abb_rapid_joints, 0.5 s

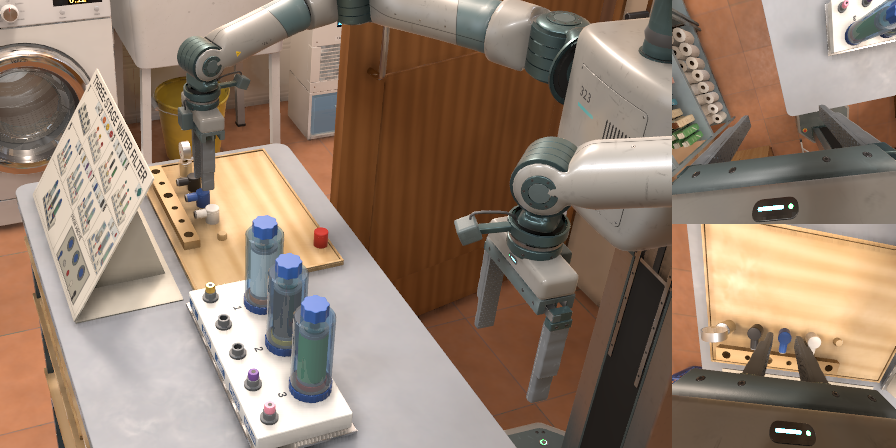R joints 89 57 -102 76 -87 77 14, 656 -509 70, 0 0 -100, -7 100 0, 40. L joints -24 130 27 122 -59 70 -136, 467 352 307, 0 0 -100, 0 -100 0, 128. Torso joints 760. Base. Camera 1020 1113 1110, -31 -76 -57, -94 34 6
T_ROB_R: MoveAbsJ [89.1,57.0,-102.3,75.6,-87.1,77.0,14.1], vmax, fine, tool0;
T_ROB_R: g_MoveTo 40.2;
T_ROB_L: MoveAbsJ [-23.9,130.1,27.5,121.9,-59.3,69.9,-135.7], vmax, fine, tool0;
T_ROB_L: g_MoveTo 128.0;
Set_torso [760.1];
Set_base [0.0,0.0,0.0];

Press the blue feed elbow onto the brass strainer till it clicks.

T_ROB_R: MoveAbsJ [89.0,56.7,-102.3,75.5,-87.2,77.0,14.4], vmax, fine, tool0;
Set_base [0.0,-0.1,0.0];
